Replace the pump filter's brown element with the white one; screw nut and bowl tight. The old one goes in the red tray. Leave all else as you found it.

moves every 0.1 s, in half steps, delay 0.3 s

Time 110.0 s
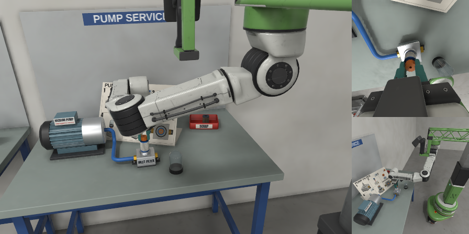C525 R463631492500600500600500504026e468567410

R500500500500606500500
R500500500500606500500e495482503
R500500500500604500500
R500500500500604500500
R500500500500606500500e496482499
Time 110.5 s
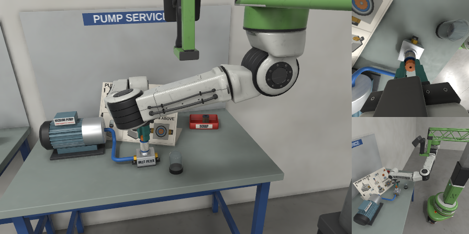C525 R462632492500600500558500418026e467562410

R500500500500606500500
R500500500500604500500
R500500500500588500500
R500500500500548500500
hold
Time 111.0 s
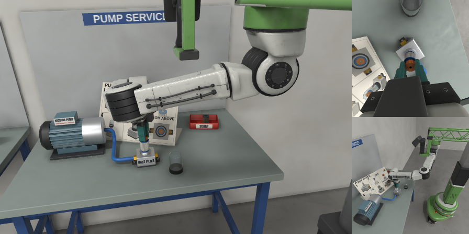C525 R462632492500600500464500407026e466558411

R500500500500502500500
hold
hold
R500500500500500500514
R500500500500500500507
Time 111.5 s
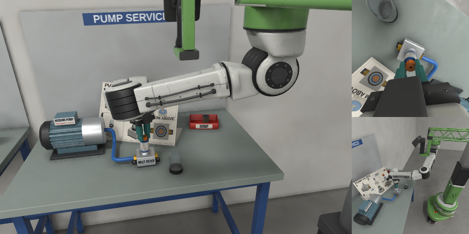C525 R462632492500600500430500429026e466557411

hold
hold
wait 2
R500498500500484498500e500498500
R500498500500444500500
R500500498500410500500e501506494
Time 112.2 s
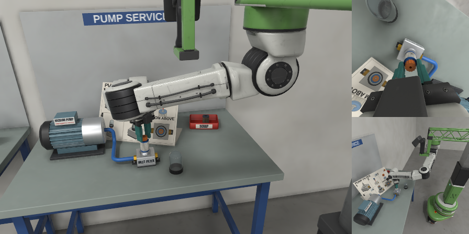C525 R462632492500600500430500429033e466557411

R502500498500396500500
R500498500500394500500
R500498502500396500500e504516499
R500500500500396500500
R500500500500396500500e502510498
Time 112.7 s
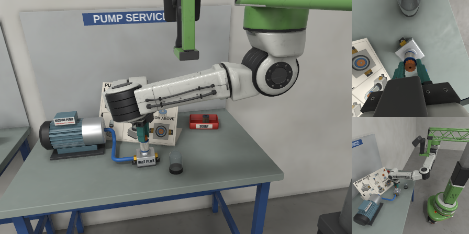C525 R462632492500600500480500402033e466558411

R502500500500396500500
R500500500500394500500
R500500500500394500500e504516499
R500500500500396500500
R500498500498396500500
